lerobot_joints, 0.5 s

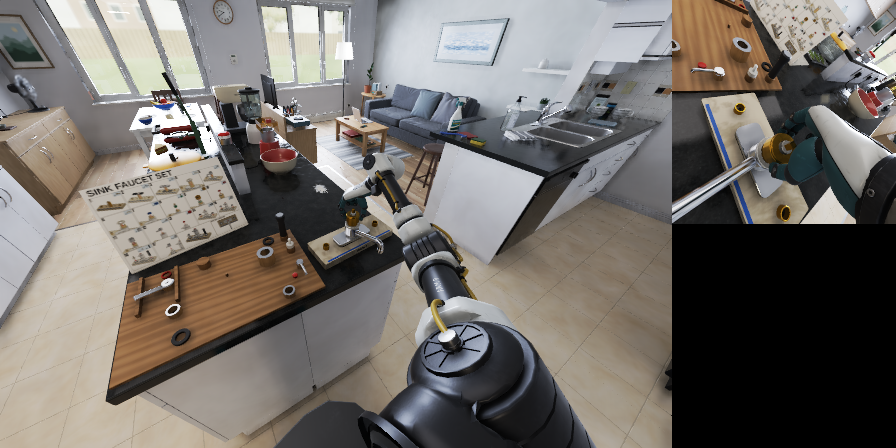R joints 40 51 66 67 -87 -45, 508 -552 130, -1 0 -100, 87 49 -1, 43, tips 15 16 124, 24 74 125, 6 74 125, -10 40 65, -21 39 58. Torso joints 419. Base. Head -42 38. Camera 59 -64 624, 58 -52 -63, -67 -74 0
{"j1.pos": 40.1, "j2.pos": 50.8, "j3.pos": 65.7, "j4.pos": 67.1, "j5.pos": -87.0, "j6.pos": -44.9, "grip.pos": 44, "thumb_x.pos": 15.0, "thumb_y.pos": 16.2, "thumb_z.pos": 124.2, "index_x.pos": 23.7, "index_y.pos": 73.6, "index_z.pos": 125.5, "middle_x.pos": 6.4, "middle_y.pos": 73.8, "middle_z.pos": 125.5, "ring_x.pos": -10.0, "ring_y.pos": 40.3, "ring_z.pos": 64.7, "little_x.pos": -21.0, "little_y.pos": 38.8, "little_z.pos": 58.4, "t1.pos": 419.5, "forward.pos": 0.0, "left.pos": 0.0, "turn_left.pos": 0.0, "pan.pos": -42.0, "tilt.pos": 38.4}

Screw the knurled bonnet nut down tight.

{"j1.pos": 24.5, "j2.pos": 53.4, "j3.pos": 85.5, "j4.pos": 50.7, "j5.pos": -74.7, "j6.pos": 1.4, "grip.pos": 28, "thumb_x.pos": 17.1, "thumb_y.pos": 46.9, "thumb_z.pos": 117.1, "index_x.pos": 21.8, "index_y.pos": 58.4, "index_z.pos": 122.1, "middle_x.pos": 5.9, "middle_y.pos": 58.7, "middle_z.pos": 120.3, "ring_x.pos": -9.9, "ring_y.pos": 40.1, "ring_z.pos": 58.9, "little_x.pos": -19.8, "little_y.pos": 38.9, "little_z.pos": 53.8, "t1.pos": 419.5, "forward.pos": -0.2, "left.pos": -0.2, "turn_left.pos": 0.0, "pan.pos": -42.0, "tilt.pos": 38.4}
